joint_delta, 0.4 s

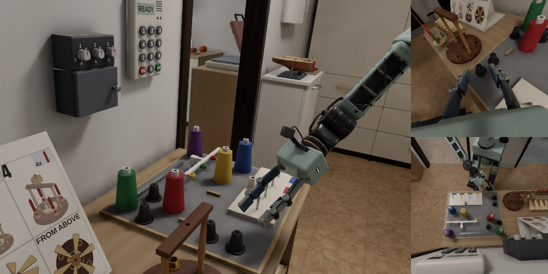R joints -128 -63 -129 132 -142 -10 -137, 396 191 97, 12 77 -63, 99 -16 -1, 56. Torso joints 368. Base. Camera 4 717 499, 69 -63 -35, -65 -76 8

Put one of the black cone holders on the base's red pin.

R504475492504486520488500
